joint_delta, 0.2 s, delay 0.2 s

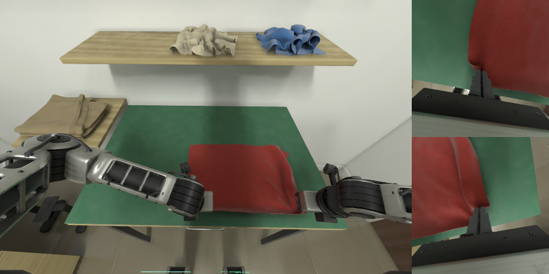R joints 71 81 -122 133 34 -55 79, 262 -308 837, 21 -2 -98, -9 -100 0, 3. L joints 58 22 -106 122 38 -88 107, 266 38 837, 21 0 -98, 0 -100 0, 2. Torso joints 481. Base. Head 0 50. Camera 117 0 1350, 64 0 -77, 0 -100 0

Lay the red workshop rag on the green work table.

R497507498500491512500518 L499501499502498499501498 B500500500
